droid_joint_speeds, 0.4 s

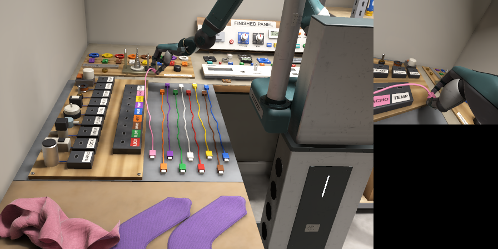R joints -60 30 121 -29 21, 334 523 93, 0 43 -90, 70 64 31, 6, tips 15 32 125, 16 60 126, 6 45 64. Torso joints 626. Base. Camera -1002 517 608, 87 -8 -49, -6 -100 6

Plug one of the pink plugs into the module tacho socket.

[-0.01, 0.00, 0.20, -0.43, 0.95, 1.00, 0.000, 0.000, 0.000, 0.000, 0.000, 0.000, 0.000, 0.000, 0.000, 0.000, 0.000, 0.000, 0.000]
